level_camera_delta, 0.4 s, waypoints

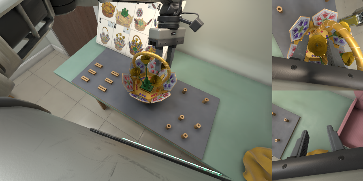R 499 247 111, -6 82 57, 99 0 10, 40. L 97 333 291, 0 87 -49, -85 -26 -46, 38. Base. Head 19 60. Camera 504, 0 87 50, 100 0 0

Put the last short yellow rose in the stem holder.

R500500500 L499505500500500500462 B500500500 E500499
